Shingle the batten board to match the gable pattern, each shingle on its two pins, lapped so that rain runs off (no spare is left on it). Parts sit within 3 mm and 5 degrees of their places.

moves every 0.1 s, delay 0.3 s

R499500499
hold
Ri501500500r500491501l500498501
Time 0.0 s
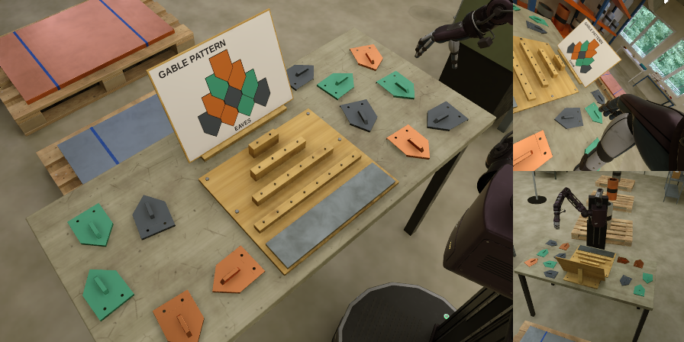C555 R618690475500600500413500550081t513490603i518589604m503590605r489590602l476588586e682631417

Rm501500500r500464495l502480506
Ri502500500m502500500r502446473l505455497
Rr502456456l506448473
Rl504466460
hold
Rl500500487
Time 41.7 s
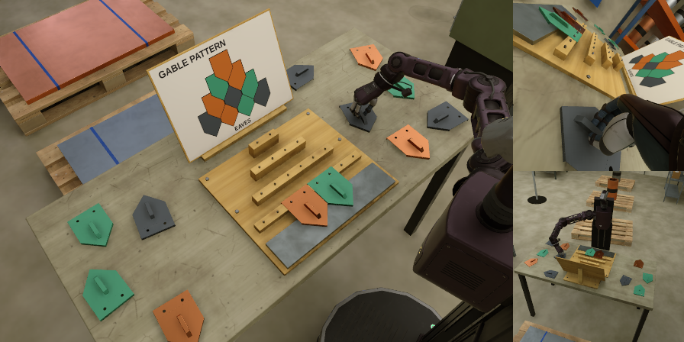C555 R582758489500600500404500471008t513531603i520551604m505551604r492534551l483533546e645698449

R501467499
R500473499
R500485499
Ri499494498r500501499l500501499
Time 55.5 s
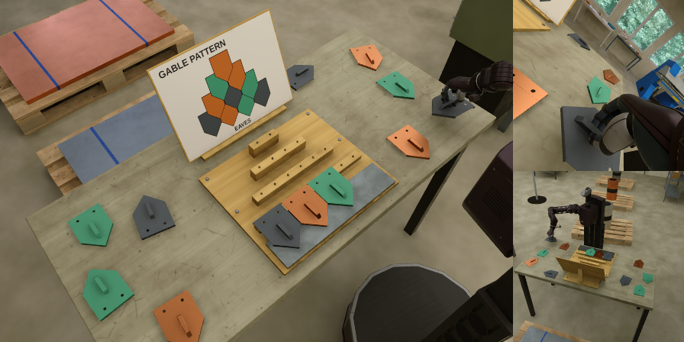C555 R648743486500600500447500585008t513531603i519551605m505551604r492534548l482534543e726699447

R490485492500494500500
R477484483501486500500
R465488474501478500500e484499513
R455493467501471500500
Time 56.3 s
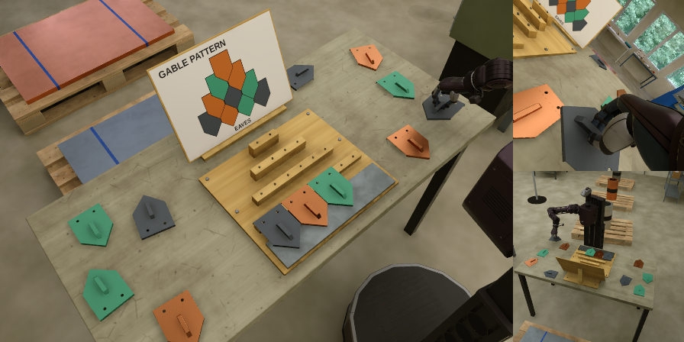C555 R632737475500600501421499562008t513530603i519551605m506550604r491535547l482535543e716700455

R448500461501467501500
R448499461500467501500
R448499460500467501500
R448499461500467501500
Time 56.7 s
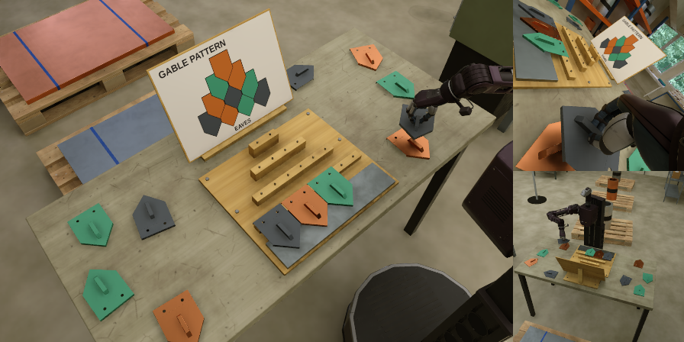C555 R611737459500600502402499518008t513530603i519551605m506550604r491535547l482535543e697704463

R449501461500466501500
R449506462501467501500
R453512464501470501500e442503492
R466520473500478501500
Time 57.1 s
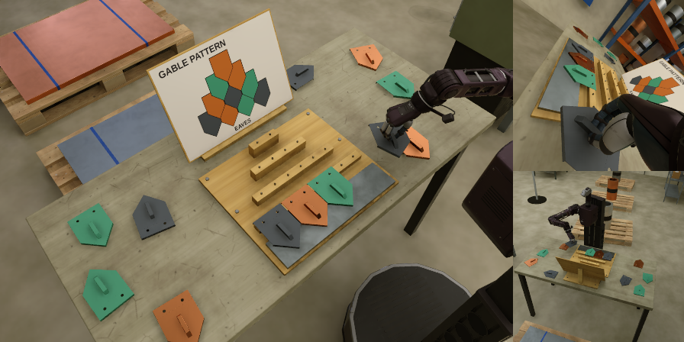C555 R590737444498600501404498471008t513530603i519551605m506550604r491535547l482535543e673706466

R480524484500487501500
R492521493500494501500
R498512498
R500506499
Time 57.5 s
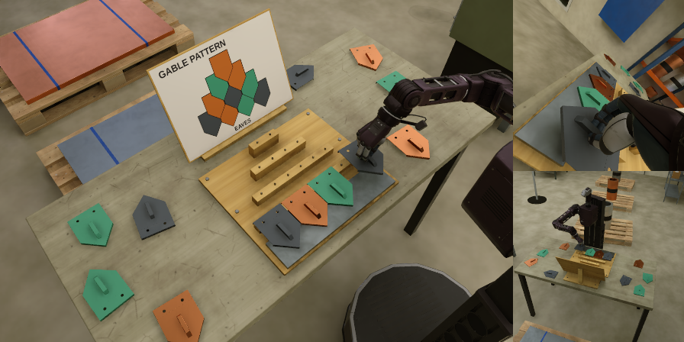C555 R573743431497600501422498438008t513530603i519551605m506550604r491535547l482535543e654709462

R500502499
hold
R500500499
hold
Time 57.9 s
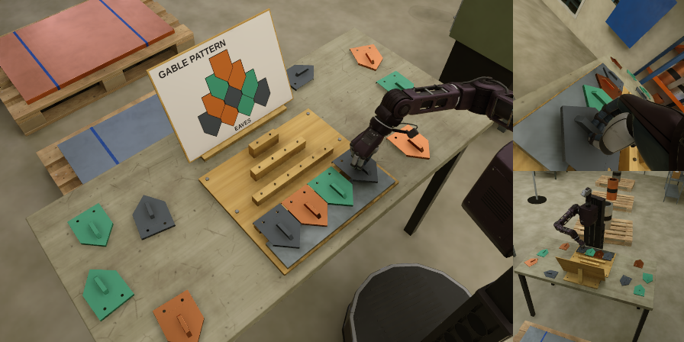C555 R572748430496600500424497435008t513530603i519551605m506550604r491535547l482535543e654711461

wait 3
R500501498501500500500
R501503496501499501500
R501505496501499501500
R500507498
R500507499
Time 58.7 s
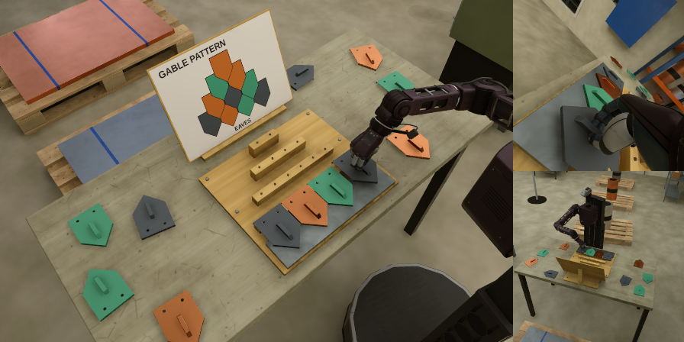C555 R572749430495600501424497435008t513530603i519551605m506550604r491535547l482535543e654712461

R500505499
R500503499
hold
hold
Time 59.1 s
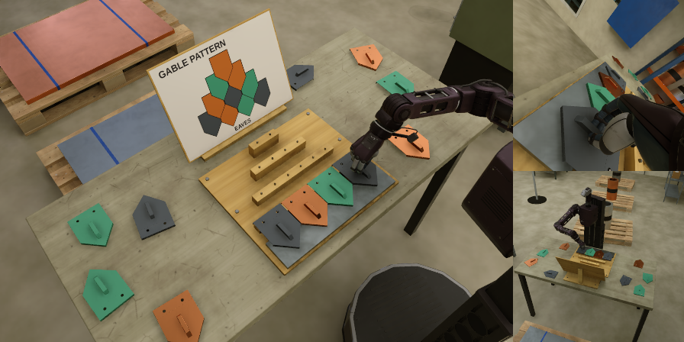C555 R572751429495600501424497435008t513530603i519551605m506550604r491535547l482535543e655713460

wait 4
R500501499
Ri500494499m499492497r500501499
hold
hold
hold
Rt501510497i499496499m499495497
Rt500503499i500499499m500498499
Rt500499500i500501500m500501500
R500502499t500497500i500503500m500503500
Rt500498500m500502500
hold
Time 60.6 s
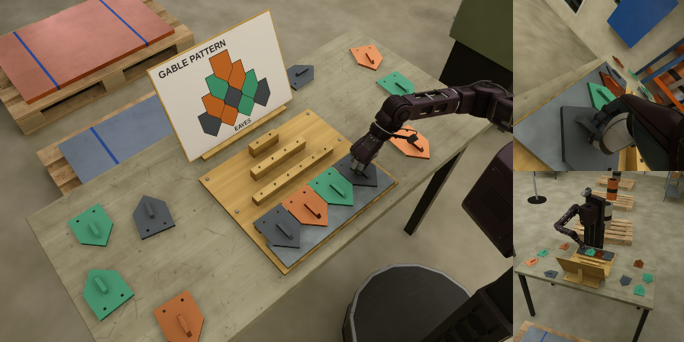C555 R572752429495600501424497435010t513529604i520551605m506551605r491536547l482535543e655714460

R500501499
R500498499t500498500
R500495499
R499489499i500501500m500501500r500499501l500499501
R499486499t500499501l500500502
R499490499t500498501r500500504l500499503
R500496499r500499503l501497504
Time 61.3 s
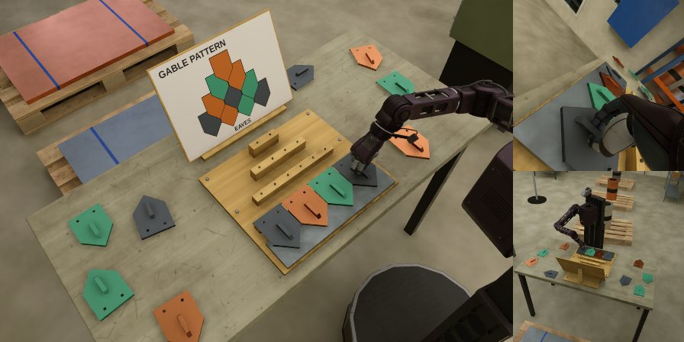C555 R572750429495600502424497435014t513527603i520553605m505553605r491536547l482535543e655713461

Rr500499506l501498504
Rl500500502
Rr500500504l500500502
R501495499t500495500i500504500m500505500
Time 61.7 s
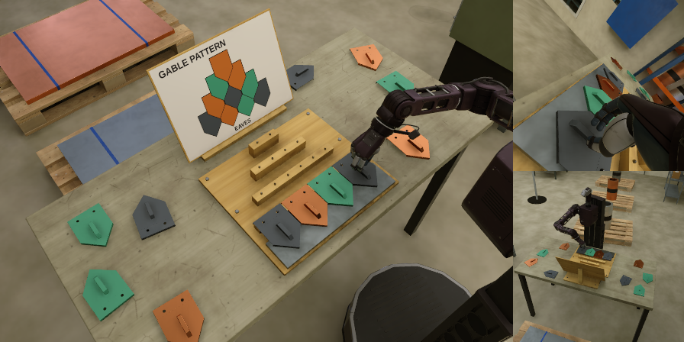C555 R572747429495600501424497435016t513525604i520554605m505554605r492534551l482533547e654711461

R502486500
R510478506500501499500t500496500l501500501
R523475515
R538479524500502499500
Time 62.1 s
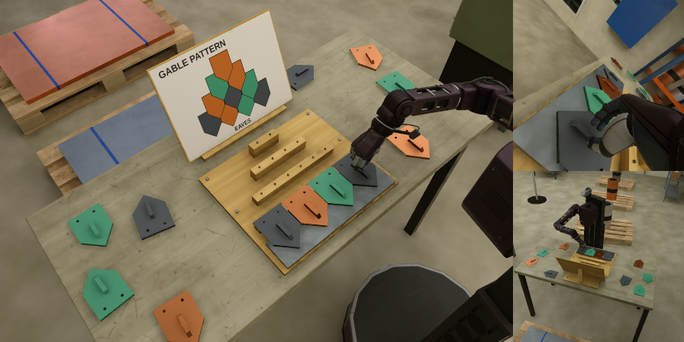C555 R573746429495600502424497435020t513523604i520555605m505556605r492534555l482533549e655710462

R548487531499503499500
R554494534499503498500e557492506
R555498535499503498500
R554502534499503497500
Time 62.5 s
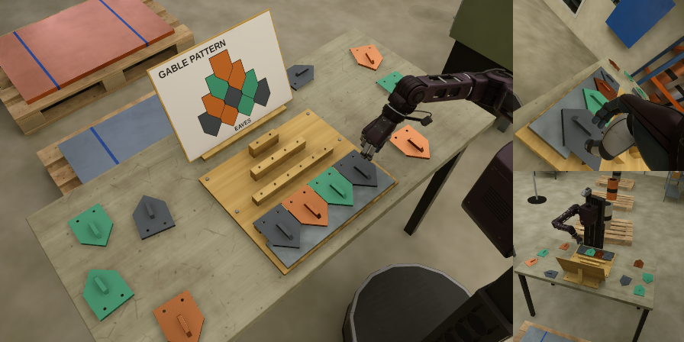C555 R584737437496600502423498437025t513520604i520558605m505558605r492534555l482533550e669706465

R553507534499503497500
R545514529500503498500
R532520521500502498500
R519521512
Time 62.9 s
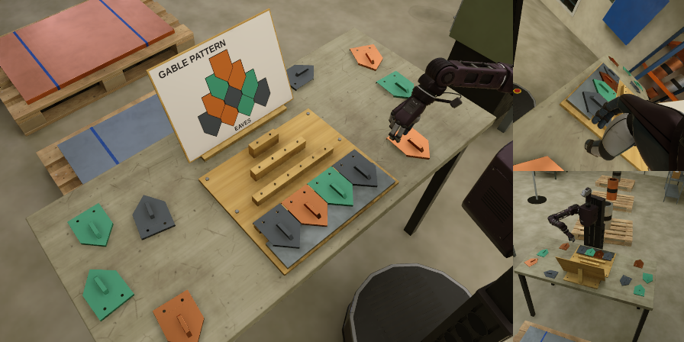C555 R606737451498600500420499440025t513520604i520558605m505558605r492534555l482533550e692704464

R508516505
R501509500
R499504499
hold
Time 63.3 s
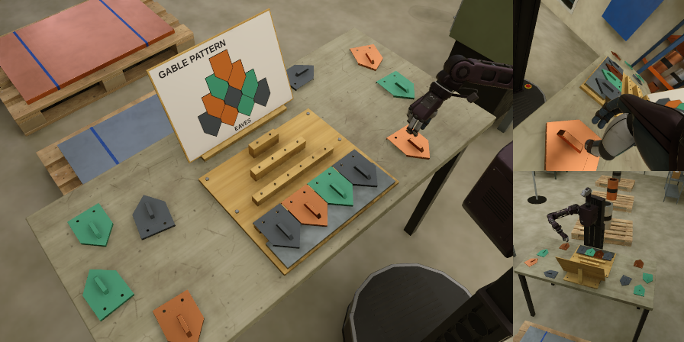C555 R619745459500600500418500442025t513520604i520558605m505558605r492534555l482533550e700706461

hold
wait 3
R499511498500501501500
R499522497i500501500
R500526498t500505499i500499500m500498500
